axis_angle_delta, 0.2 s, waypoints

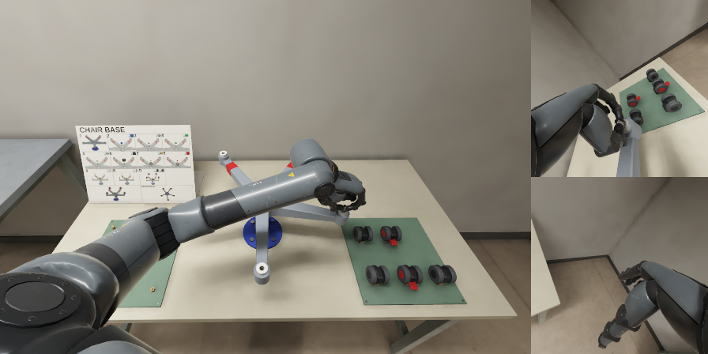R 499 -578 371, 0 -1 -100, 82 -57 0, 96, tips 17 -13 122, 29 106 123, 6 107 125, -18 107 121. L 596 -4 208, 5 -8 -100, -59 80 -9, 0, tips 17 -34 108, 25 -54 110, 6 -45 63, -14 -42 57. Base. Head 23 43. Camera 127 32 717, 67 28 -68, 39 -92 0

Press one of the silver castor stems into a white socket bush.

right position: -0.1 0.0 0.0
left position: 0.0 0.0 0.4; rotation: -0.38 -0.92 -0.07 0.2; thumb: 0.2 -0.7 -0.2; index: 0.0 0.7 -0.4; middle: 0.0 0.0 0.0; ring: 0.0 0.0 0.0
base: 0.0 0.0 0.0
